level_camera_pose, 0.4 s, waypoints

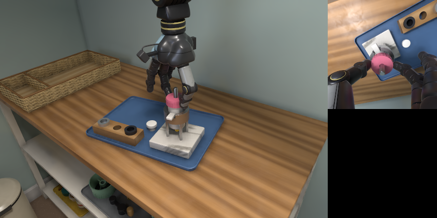R 12 336 609, -1 100 0, -52 -1 85, 50, tips 0 -38 175, 30 94 176, 0 35 178, -30 102 173. Base. Camera 504, -3 53 85, 100 6 0
R503584402499600500448499585050t500500500i500500500m500500500r500500500 B500500500

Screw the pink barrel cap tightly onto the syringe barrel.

R503584402500600500530500595035t500515496m500478494r500498501
